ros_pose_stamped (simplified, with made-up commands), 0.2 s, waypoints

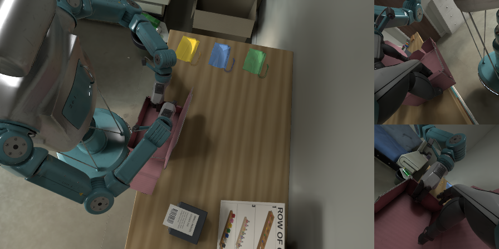R 450 23 885, 3 12 -99, 20 97 13, 96, tips 15 -12 123, 21 106 124, 3 93 128. L 394 97 828, 0 0 -100, 0 100 0, 4, tips 13 -41 123, 17 -58 124, 4 -61 125. Base. Camera 501 -336 1919, 3 31 -95, 99 15 8
right_pose: {position: {x: 0.4503, y: 0.0230, z: 0.8855}, orientation: {x: 0.099, y: 0.993, z: 0.062, w: 0.011}}
right_gripper: {position: 0.0960}
right_thumb: {thumb_x: 0.0151, thumb_y: -0.0122, thumb_z: 0.1230}
right_index: {index_x: 0.0212, index_y: 0.1060, index_z: 0.1241}
right_middle: {middle_x: 0.0032, middle_y: 0.0928, middle_z: 0.1278}
left_pose: {position: {x: 0.3941, y: 0.0973, z: 0.8281}, orientation: {x: 0.002, y: -1.000, z: 0.000, w: 0.001}}
left_gripper: {position: 0.0038}
left_thumb: {thumb_x: 0.0126, thumb_y: -0.0405, thumb_z: 0.1232}
left_index: {index_x: 0.0172, index_y: -0.0579, index_z: 0.1239}
left_middle: {middle_x: 0.0036, middle_y: -0.0607, middle_z: 0.1248}
base: {forward: 0.0000, left: 0.0000, turn_left: 0.000}

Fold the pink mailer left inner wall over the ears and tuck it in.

right_pose: {position: {x: 0.4528, y: 0.0250, z: 0.8953}, orientation: {x: 0.098, y: 0.995, z: -0.008, w: 0.018}}
right_thumb: {thumb_x: 0.0157, thumb_y: -0.0123, thumb_z: 0.1235}
right_index: {index_x: 0.0211, index_y: 0.1062, index_z: 0.1242}
right_middle: {middle_x: 0.0042, middle_y: 0.1038, middle_z: 0.1258}
left_pose: {position: {x: 0.3950, y: 0.0974, z: 0.8291}, orientation: {x: 0.003, y: -1.000, z: -0.001, w: 0.001}}
left_gripper: {position: 0.0000}
left_thumb: {thumb_x: 0.0192, thumb_y: -0.0702, thumb_z: 0.1073}
left_index: {index_x: 0.0196, index_y: -0.0389, index_z: 0.1155}
left_middle: {middle_x: 0.0043, middle_y: -0.0494, middle_z: 0.1199}
base: {forward: 0.0002, left: -0.0004, turn_left: 0.000}
